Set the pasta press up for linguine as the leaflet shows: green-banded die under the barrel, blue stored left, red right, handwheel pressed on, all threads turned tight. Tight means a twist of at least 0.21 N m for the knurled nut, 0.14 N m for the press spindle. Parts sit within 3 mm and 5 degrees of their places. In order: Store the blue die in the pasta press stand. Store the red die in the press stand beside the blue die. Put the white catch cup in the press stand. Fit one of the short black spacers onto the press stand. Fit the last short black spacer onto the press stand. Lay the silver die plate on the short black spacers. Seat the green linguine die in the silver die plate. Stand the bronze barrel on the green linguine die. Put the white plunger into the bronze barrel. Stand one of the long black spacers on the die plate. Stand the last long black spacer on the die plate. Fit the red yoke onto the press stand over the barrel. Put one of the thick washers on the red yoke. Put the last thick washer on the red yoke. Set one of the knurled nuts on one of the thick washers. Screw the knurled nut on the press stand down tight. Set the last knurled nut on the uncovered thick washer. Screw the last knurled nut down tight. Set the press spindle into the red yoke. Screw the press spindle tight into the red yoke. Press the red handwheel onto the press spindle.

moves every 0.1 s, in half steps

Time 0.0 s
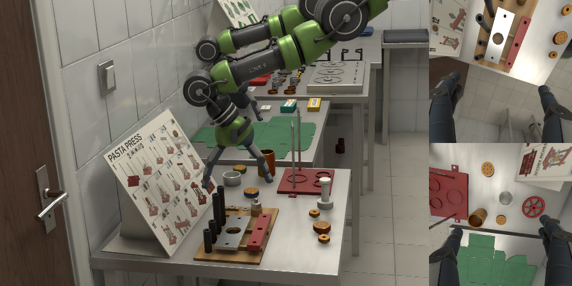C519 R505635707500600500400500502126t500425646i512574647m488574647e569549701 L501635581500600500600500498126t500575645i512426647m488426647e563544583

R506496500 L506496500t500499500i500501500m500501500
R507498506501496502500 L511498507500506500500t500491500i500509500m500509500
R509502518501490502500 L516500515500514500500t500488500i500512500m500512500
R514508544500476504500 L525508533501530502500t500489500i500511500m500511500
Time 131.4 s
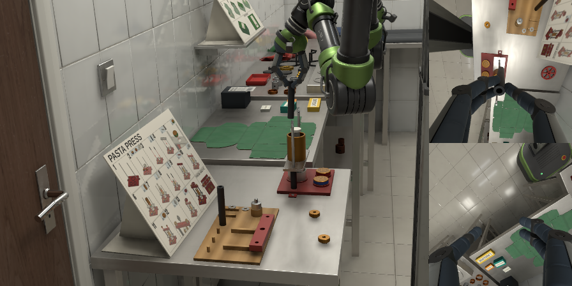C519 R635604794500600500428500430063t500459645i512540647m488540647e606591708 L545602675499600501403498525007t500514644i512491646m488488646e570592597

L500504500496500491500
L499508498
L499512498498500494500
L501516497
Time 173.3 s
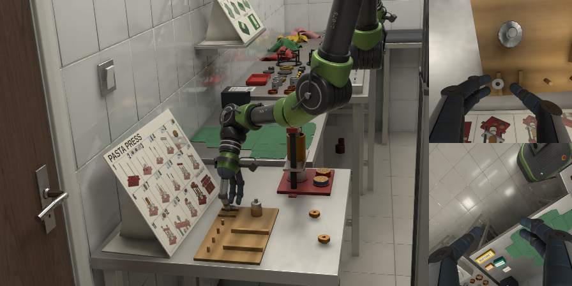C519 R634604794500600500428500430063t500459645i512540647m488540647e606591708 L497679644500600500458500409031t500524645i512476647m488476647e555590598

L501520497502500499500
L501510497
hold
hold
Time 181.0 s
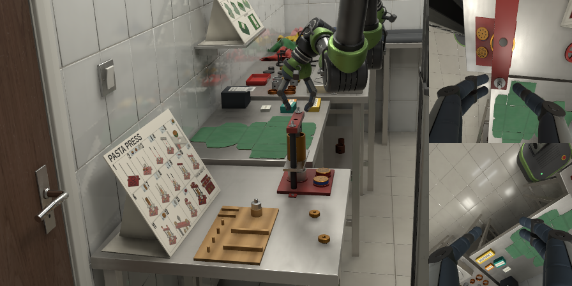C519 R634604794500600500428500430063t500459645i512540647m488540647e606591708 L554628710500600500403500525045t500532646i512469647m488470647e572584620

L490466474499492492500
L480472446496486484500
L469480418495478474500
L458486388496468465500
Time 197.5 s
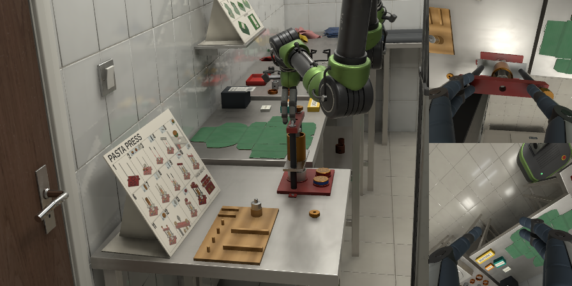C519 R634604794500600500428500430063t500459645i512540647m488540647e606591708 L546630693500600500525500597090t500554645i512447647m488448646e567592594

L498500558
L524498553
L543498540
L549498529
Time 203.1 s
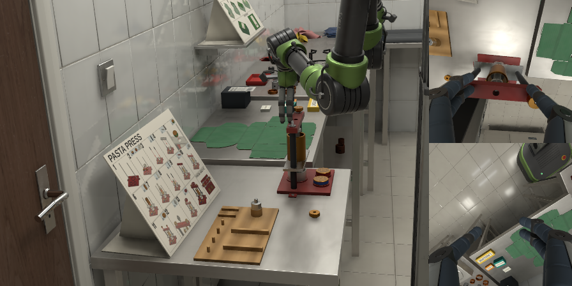C519 R634605794500600500428500430063t500459645i512540647m488540647e606591708 L545630697500600500525500597089t500554645i512447647m488447646e566591599

L555498526
L568498498
L563500463
L543500437
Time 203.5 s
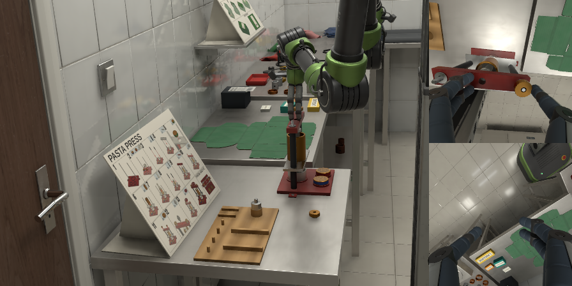C519 R634605794500600500428500430063t500459645i512540647m488540647e606591708 L553630700500600501525500597096t500560645i512447647m488447646e567591599

L505500428t500493501
L469500435t500492501
L444498465t500493501
L437500498t500498500
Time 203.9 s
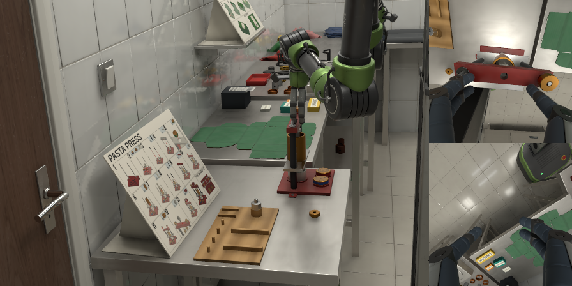C519 R635604793499600500428500430063t500459645i512540647m488540647e606591708 L552630690500600501526499597087t500553646i512451647m488447646e569593591

L447502530t500501500
L469500554
L497500559
L524496553t500501500
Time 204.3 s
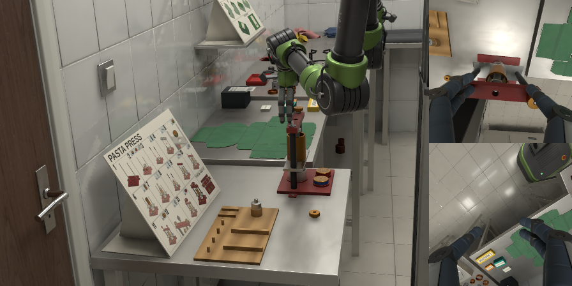C519 R634605794500600500428500430063t500459645i512540647m488540647e606591708 L545630697500600500525500597089t500553646i512447647m488447646e566591599

L543498540
L551498528
L540498515
L523498504
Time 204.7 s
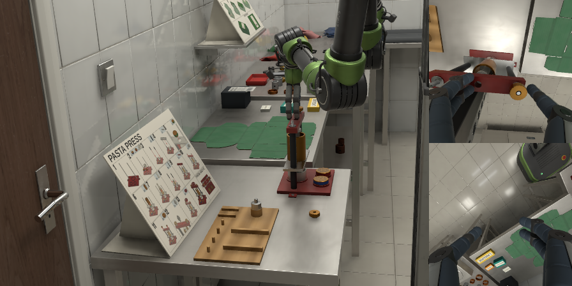C519 R634604794500600500428500430063t500459645i512540647m488540647e606591708 L552630703500600500525500597090t500554646i512447647m488447646e566590603

hold
hold
hold
L502498506500492500500t500496500i500503500m500505500
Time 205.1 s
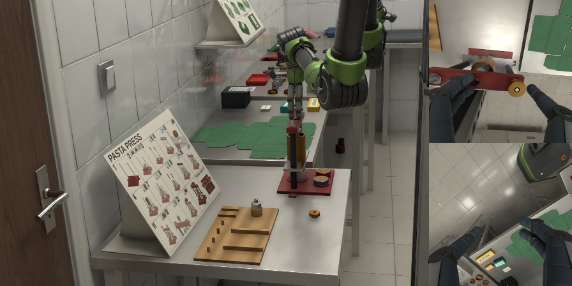C519 R634604794500600500428500430063t500459645i512540647m488540647e606591708 L552630704500600500526500597090t500554646i512447647m488447646e566590603

L506498515500484500500t500488500i500511500m500513500
L509498524500476500500t500488500i500511500
L509498529500472500500t500488500i500511500m500513500
L508498527500470500500t500488500i500512500m500512500
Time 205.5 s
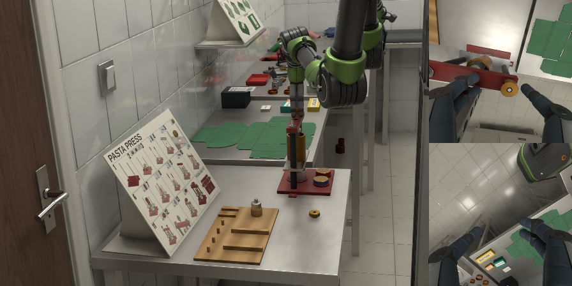C519 R635604794500600500428500430063t500459645i512540647m488540647e606591708 L553630707500600500514500599067t500543646i512457647m488459646e567589606

L507498525500474500500t500488500i500512500m500512500
L506498515500482500500t500488500i500512500m500512500
Lt500495500i500511500m500505500
L502498499t500495500i500506500m500505500
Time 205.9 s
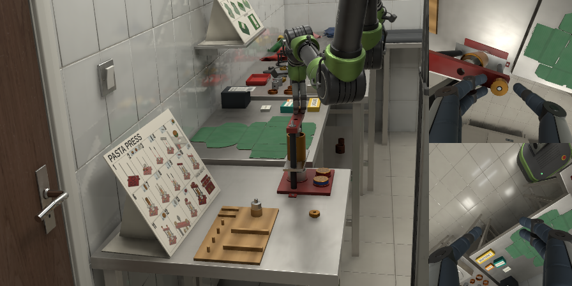C519 R634604794500600500428500430063t500459645i512540647m488540647e606591708 L554630711500600500502500600041t500530646i512470647m488472646e567589609

Lt500497499i500502499m500502500
Lt500487497i500508498m500510498
Lt500495499i500505499m500503500
Lt500499500i500502500
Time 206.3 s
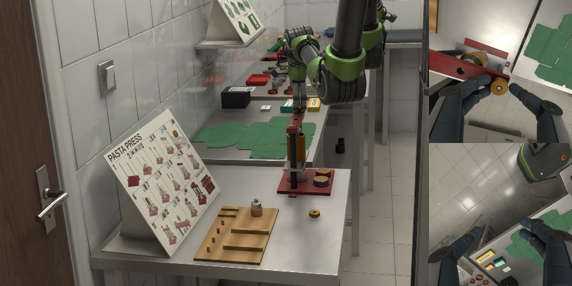C519 R634604794500600500428500430063t500459645i512540647m488540647e606591708 L554630711500600500502500600027t500521644i512477646m488478646e567589609

Lt500499502i500503501m500503501
Lt500498501i500503501
Lm500504500
Lt500495500i500505500m500499500
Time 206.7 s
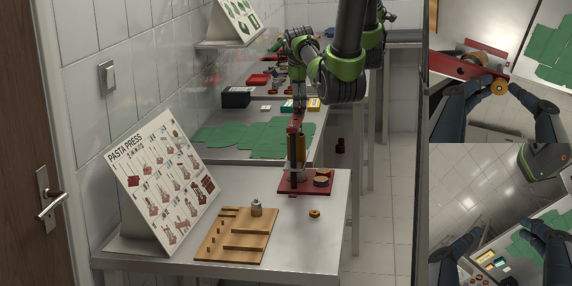C519 R634604794500600500428500430063t500459645i512540647m488540647e606591708 L554630711500600500502500600024t500521646i512480647m488479647e567589609

Lt500490496i500508497m500508497
Lt500474487i500521491m500521491
Lt500469483i500525489m500527489
Lm500525490
hold
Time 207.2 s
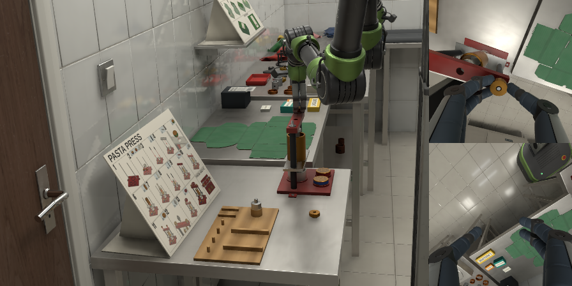C519 R634604794500600500428500430063t500459645i512540647m488540647e606591708 L554630711500600500502500600020t500518644i512482646m488481646e567589609

Lt500468481i500527487m500528487
Lt500465478i500530485m500531485
L503496497502510499500t500461474i500533483m500534483
L503496497502528499500
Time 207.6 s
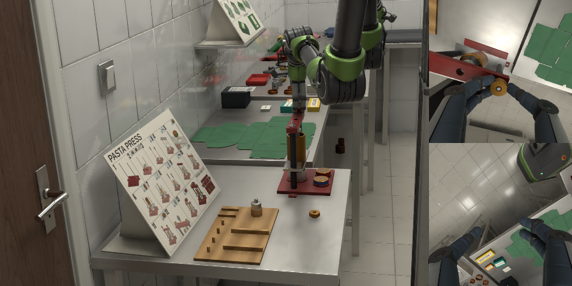C519 R634604794500600500428500430063t500459645i512540647m488540647e606591708 L554630711500600500504500600019t500517644i512482646m488481646e567589609

L503496497500552500500t500462475
L503496497500578500500
L503496497500596500500
L502496495502608499500
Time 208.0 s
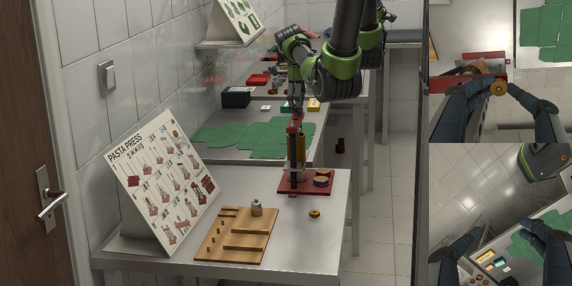C519 R634604794500600500428500430063t500459645i512540647m488540647e606591708 L554630711499600499547501588019t500517644i512483646m488481646e565587611

L502496495502610499500
L502496495502612499500
L502496495501612497500
L500496496501612497500
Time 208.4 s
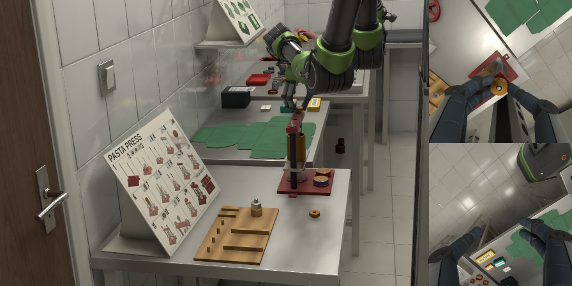C519 R635604794500600500428500430063t500459645i512540647m488540647e606591708 L555630710499600499590501543018t500517644i512482646m488483646e562584618

L499496498501604497500
L499496498499586498500
L499496498499562498500
hold
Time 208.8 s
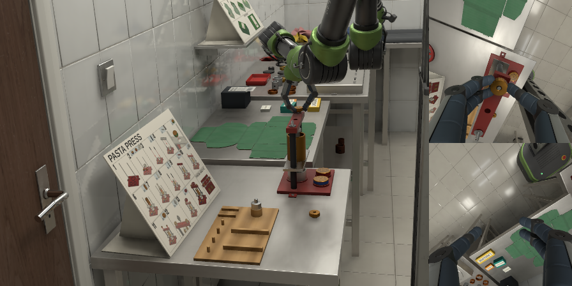C519 R634604794500600500428500430063t500459645i512540647m488540647e606591708 L555630710500600500600500499018t500517644i512482646m488483646e559579626

hold
hold
hold
hold
L500496500500510500500
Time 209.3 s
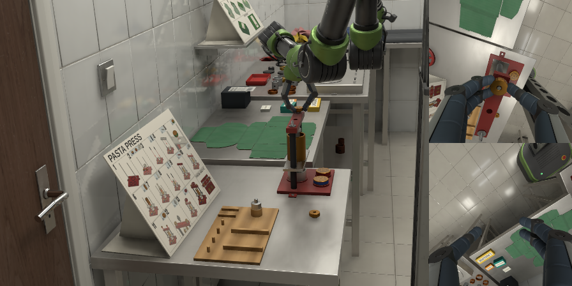C519 R634604794500600500428500430063t500459645i512540647m488540647e606591708 L555630710500600499600500496018t500517644i512482646m488483646e559579627

L500496500502518499500
L499496498502522499500
L499496498502524499500
L500496500500518500500
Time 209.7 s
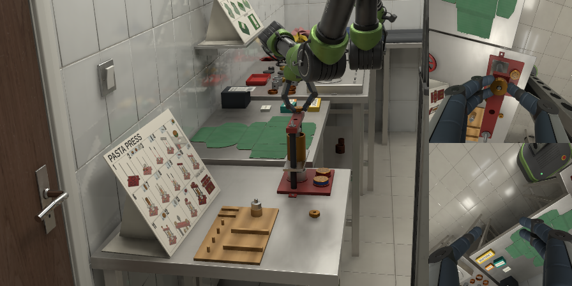C519 R635604794500600500428500430063t500459645i512540647m488540647e606591708 L555630710500600500599500487018t500518644i512482646m488483646e559578629

hold
L500496500
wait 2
Lt500479490i500518493m500517493
Lt500501500i500501500m500501500
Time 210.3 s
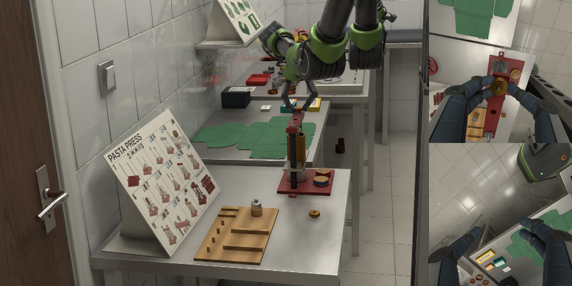C519 R634604794500600500428500430063t500459645i512540647m488540647e606591708 L555630710500600499599500483019t500518644i512481646m488483646e559578629

Lt500501500i500499500m500499500
Lt500502500i500498500m500497500
Lt500502500i500497500m500497500
Lt500504500i500494500m500494500
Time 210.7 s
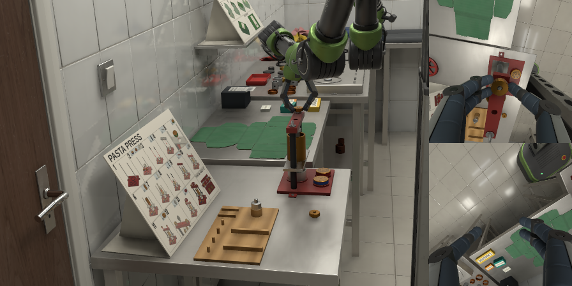C519 R634604794500600500428500430063t500459645i512540647m488540647e606591708 L555630710500600500598500482025t500522644i512479646m488480646e559577630

Lt500506500m500494500
Lt500505501m500495500
hold
Lt500501501
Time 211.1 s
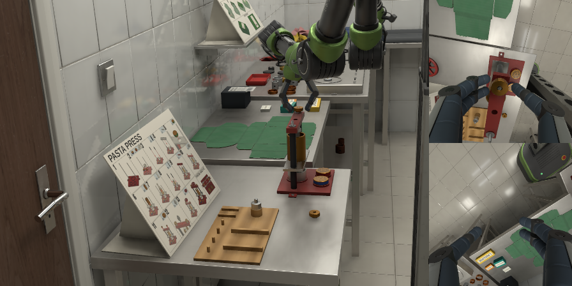C519 R634604794500600500428500430063t500459645i512540647m488540647e606591708 L555630710500600500598500482037t500527646i512474646m488474646e559577630

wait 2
L501486497500494500500t500508500i500491500m500492500
L501474497500486500500
L502462495501480502500
L505460492501476502500
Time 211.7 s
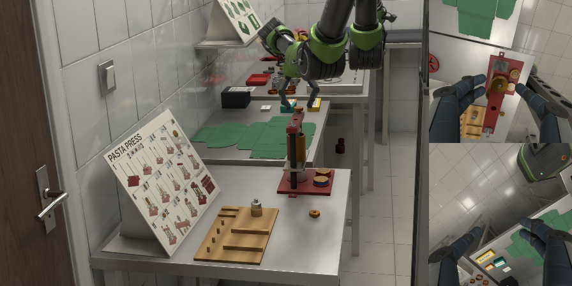C519 R634604794500600500428500430063t500459645i512540647m488540647e606591708 L555627710500600500599500488051t500534646i512467646m488467646e559578629

L517470470502478510500
L530486444501480519500t500501500
L548508411500484530500
L558526388500488534500
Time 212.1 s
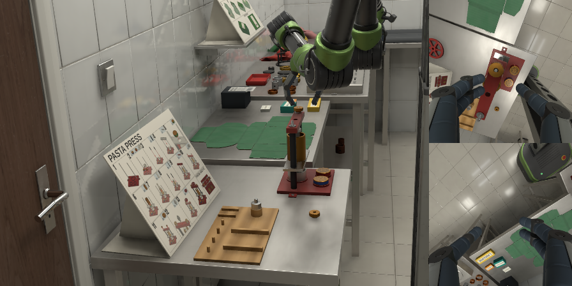C519 R634604794500600500428500430063t500459645i512540647m488540647e606591708 L558624703491600500600509500053t500535645i512465646m488466646e563584620

L558542371500494534500
L547552363500502528500
L525564362499512515500
L505572366500518504500
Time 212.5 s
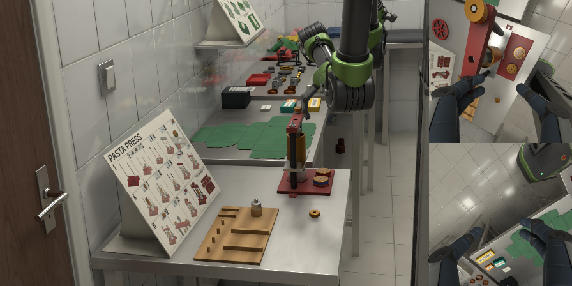C519 R635604794499600500428500430063t500459645i512540647m488540647e606591708 L566632681474597500597526500053t500536645i512465646m488466646e571592597

L489582369499514492500
L479590371499506485500
L474594373499498481500
L473598376500494478500
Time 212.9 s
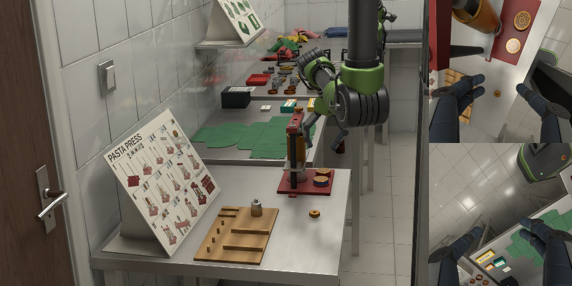C519 R634604794500600500428500430063t500459645i512540647m488540647e606591708 L564647659480598501598520495053t500536645i512465646m488466646e573594575

L468602380500494477500
L463602386499498479500
L461598397499502481500
L464588409498508484500
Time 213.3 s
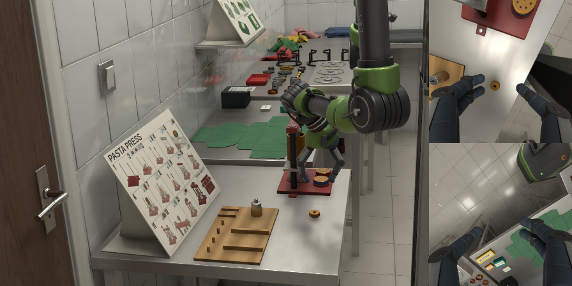C519 R635604794499600500428500430063t500459645i512540647m488540647e606591708 L558664640493600501600507496053t500536645i512465646m488466646e579592563

L472568431500508487500
L481546454499508492500
L488524474
hold
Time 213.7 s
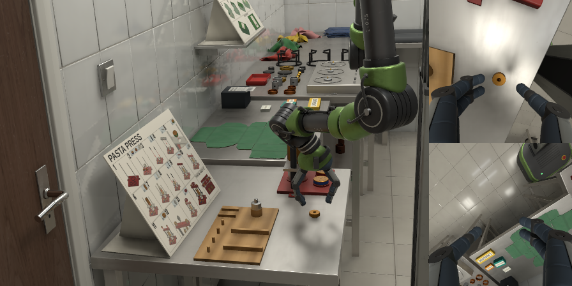C519 R635604794500600500428500430063t500459645i512540647m488540647e606591708 L554674631500600500600500492053t500536645i512465646m488466646e582592563

hold
hold
hold
L501508497t500495500i500505500m500505500
L501518497
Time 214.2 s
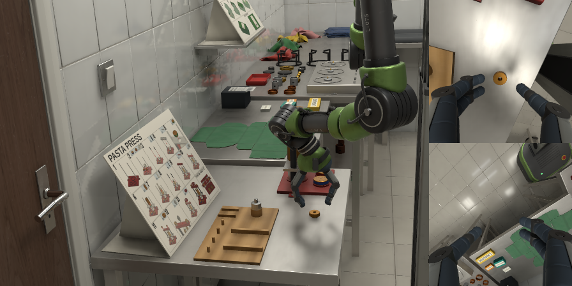C519 R635604794500600500428500430063t500459645i512540647m488540647e606591708 L554674630500600500600500492052t500535645i512466646m488466646e582592563

L501530497t500495500
L500538500t500495500i500505500m500504500
L500538500t500495500i500505500m500504500
L501530497t500495500i500505500m500504500
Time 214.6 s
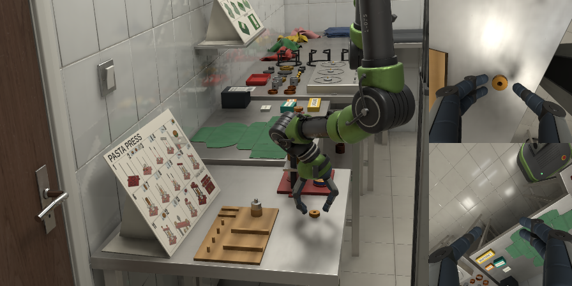C519 R635604794500600500428500430063t500459645i512540647m488540647e606591708 L554680630500600500600500492040t500529646i512472646m488472646e581592565

L501518497t500495500i500505500m500504500
Lt500495500i500505500m500504500
Lt500495500i500505500m500504500
Lt500495500i500505500m500504500
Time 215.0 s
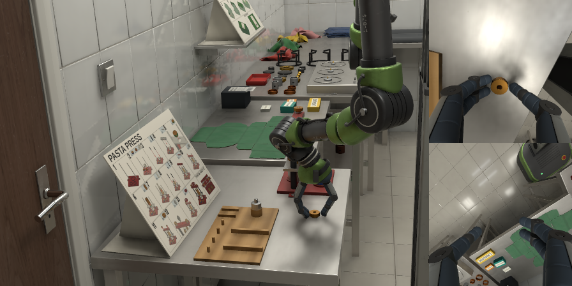C519 R635604794500600500428500430063t500459645i512540647m488540647e606591708 L554682630500600500600500492029t500523645i512478646m488476646e580593566

Lt500495500i500505500m500504500
Lt500495500i500505500m500504500
Lt500501500i500499500m500504501
Lt500498499i500501499m500500501
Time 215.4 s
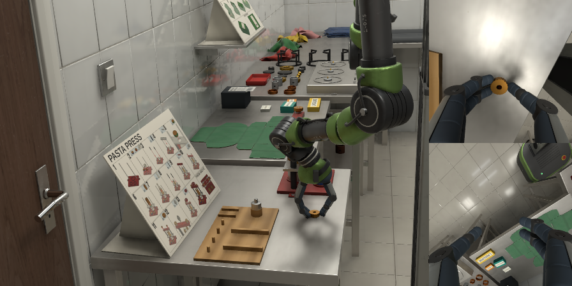C519 R635604794500600500428500430063t500459645i512540647m488540647e606591708 L554682630499600500600501492024t500520646i512480647m488479647e580593566

L499494498t500487494i500510496m500508497
L499482498t500476489i500518493m500515493
L500464504499494498500t500479491i500517494
L502448516499480498500i500517494m500515494
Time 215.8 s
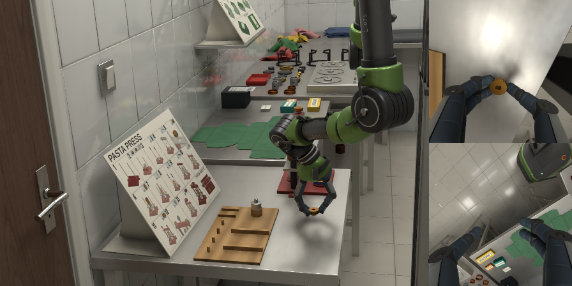C519 R635604794500600500428500430063t500459645i512540647m488540647e606591708 L554680630500600500600500493020t500517644i512480646m488480646e581592565

L499428532499458498500t500482493
L497410550502438499500t500479491i500520493m500518493
L492392563502424499500t500477489i500522492m500520492
L487380569502420499500t500474487i500524490m500522491
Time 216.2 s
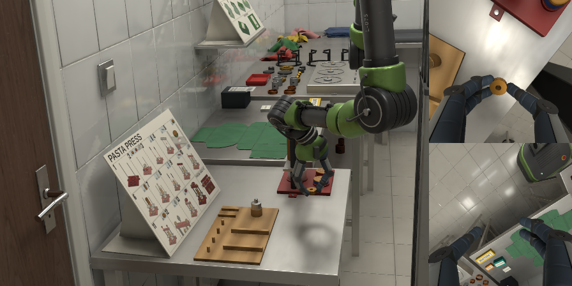C519 R635604794500600500428500430063t500459645i512540647m488540647e606591708 L553666638500600500597500523020t500517644i512481646m488480646e582592563

L482374571501418497500
L481372574501418497500
L481372575503416497500
L482374577505412496500
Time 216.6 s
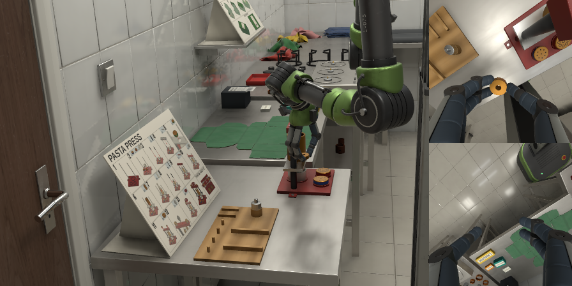C519 R635604794500600500428500430063t500459645i512540647m488540647e606591708 L550644651500600501575499566019t500517644i512481646m488480646e580593565

L485384578507412495500
L486400578505414496500
L488424577504424499500
L490450576498434501500
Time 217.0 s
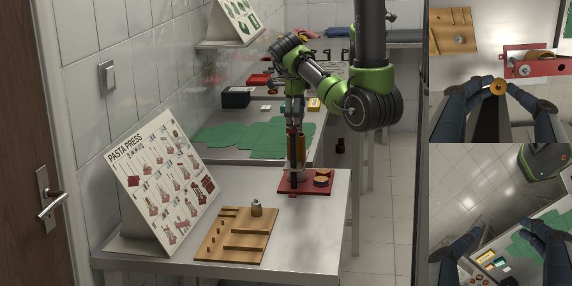C519 R635604794500600500428500430063t500459645i512540647m488540647e606591708 L547627665501600503535496594019t500517644i512481646m488480646e576593570

L492474569496448501500
L495492555494464500500
L496498536496478501500
hold
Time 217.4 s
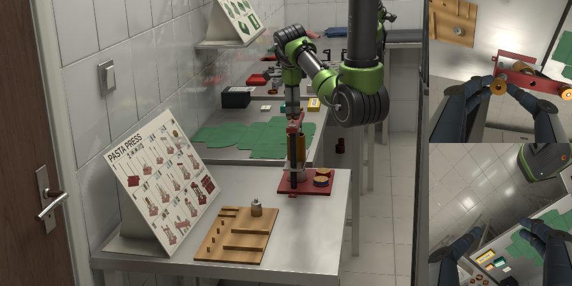C519 R634604794500600500428500430063t500459645i512540647m488540647e606591708 L545624675500600501510499599019t500517644i512481646m488481646e572594579

L501500502498496501500t500475488
hold
L501500497500500500500
hold
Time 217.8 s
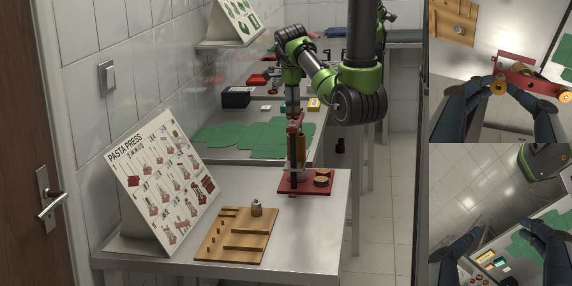C519 R635604794500600500428500430063t500459645i512540647m488540647e606591708 L545624676500600500509500600019t500517644i512481646m488481646e571594580

hold
L499502498
L497504499
L499510498
L499516498
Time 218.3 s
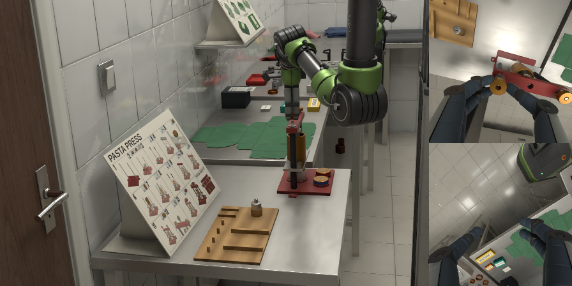C519 R635604794500600500428500430063t500459645i512540647m488540647e606591708 L545625676500600500509500600019t500517644i512481646m488481646e571594580

L501520497
L501520497
L501514497
hold
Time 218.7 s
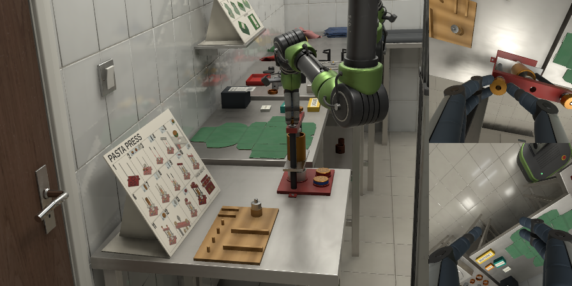C519 R635604794500600500428500430063t500459645i512540647m488540647e606591708 L545628676500600500509500600019t500517644i512481646m488481646e572594579

hold
hold
L500500494t500481492i500517494m500517494
L500500487t500493498i500506498m500506498
L498500477t500501500i500499500m500499500
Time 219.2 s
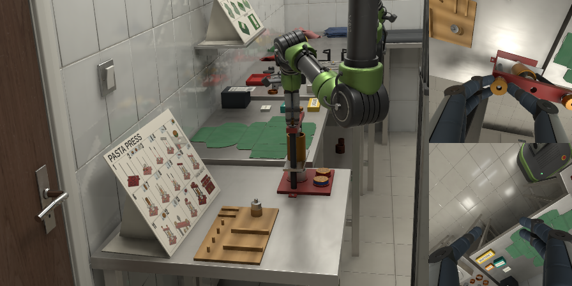C519 R635604794500600500428500430063t500459645i512540647m488540647e606591708 L545629676500600500509500600020t500519645i512482646m488481646e572594579

L499500468t500501499i500497500m500497500
L497502463t500501499i500495500m500495500
L497504463t500499498i500494500m500494500
L499504468t500505499i500487501m500487501
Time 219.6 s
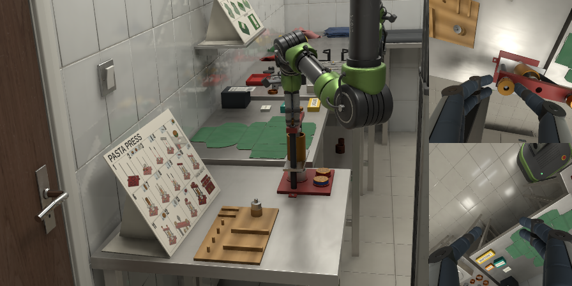C519 R635605794500600500428499430063t500459645i512540647m488540647e606591708 L545628672500600501509499600038t500533646i512478646m488478646e573594575

Lt500511499i500480501m500480501
Lt500519499i500474501m500474501
Lt500521498i500478500m500478500
Lt500519498
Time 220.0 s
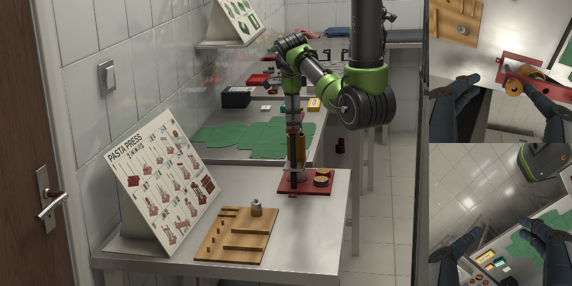C519 R634604794500600500428500430063t500459645i512540647m488540647e606591708 L545629669500600500509500600081t500552645i512454647m488454647e574594574

Lt500505500
Lt500497501i500497500
Lt500494502
L500500500t500496501i500499500
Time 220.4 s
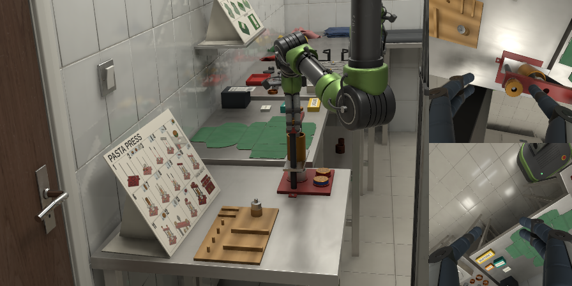C519 R635604794500600500428500430063t500459645i512540647m488540647e606591708 L545629670500600500509500600092t500556645i512447647m488448646e574594574

hold
Lt500499500
hold
hold
